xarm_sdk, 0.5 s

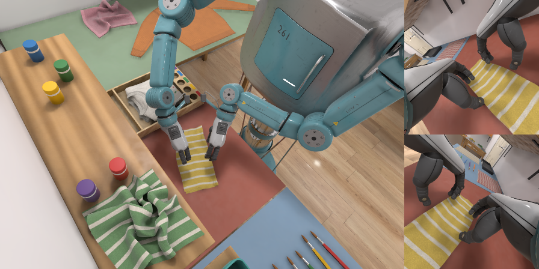R 434 -51 68, -16 7 -98, 29 96 2, 52, tips 15 13 124, 21 80 125, 4 80 125. L 349 -8 68, 13 -10 -99, -65 -76 -1, 52, tips 15 -13 124, 21 -80 125, 4 -81 125. Base. Camera 700 261 866, -39 -35 -85, -79 61 11
right.set_servo_cartesian([433.8, -50.9, 68.4, 179.0, -9.9, 163.6])
right.set_gripper_position(462)
right.move_thumb(15.0, 13.1, 124.5)
right.move_index(21.0, 80.3, 125.3)
right.move_middle(4.3, 80.2, 125.1)
left.set_servo_cartesian([349.2, -7.9, 68.0, -179.4, -9.4, -41.0])
left.set_gripper_position(464)
left.move_thumb(15.0, -13.1, 124.4)
left.move_index(21.3, -80.4, 125.2)
left.move_middle(4.0, -80.6, 125.2)
base.move(0.0, 0.0, 0.0)

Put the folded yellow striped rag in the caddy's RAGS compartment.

right.set_servo_cartesian([433.6, -47.4, 36.3, 178.9, -9.9, 168.9])
right.set_gripper_position(460)
right.move_thumb(14.7, 13.1, 124.5)
right.move_middle(4.0, 80.3, 125.5)
left.set_servo_cartesian([352.3, -11.6, 35.8, -179.1, -10.0, -37.6])
left.set_gripper_position(462)
left.move_thumb(14.9, -13.4, 124.3)
left.move_index(20.9, -80.1, 125.0)
left.move_middle(3.9, -80.7, 125.2)
base.move(0.0, -0.2, 0.0)
